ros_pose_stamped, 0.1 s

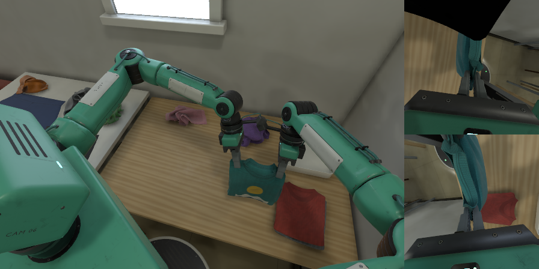R 568 -144 252, -34 -17 -92, 82 42 -38, 7. L 503 -23 252, -19 -42 -89, -82 -42 38, 9. Base. Camera 176 -241 871, 41 49 -77, 73 -69 -5
right_pose: {position: {x: 0.5684, y: -0.1441, z: 0.2524}, orientation: {x: -0.513, y: -0.836, z: 0.166, w: 0.102}}
right_gripper: {position: 0.0067}
left_pose: {position: {x: 0.5026, y: -0.0234, z: 0.2522}, orientation: {x: 0.844, y: -0.481, z: 0.024, w: 0.237}}
left_gripper: {position: 0.0089}
base: {forward: 0.0000, left: 0.0000, turn_left: 0.000}

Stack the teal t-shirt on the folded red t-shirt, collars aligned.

right_pose: {position: {x: 0.5686, y: -0.1445, z: 0.2524}, orientation: {x: -0.513, y: -0.836, z: 0.166, w: 0.101}}
right_gripper: {position: 0.0063}
left_pose: {position: {x: 0.5026, y: -0.0235, z: 0.2524}, orientation: {x: 0.843, y: -0.482, z: 0.024, w: 0.238}}
left_gripper: {position: 0.0053}
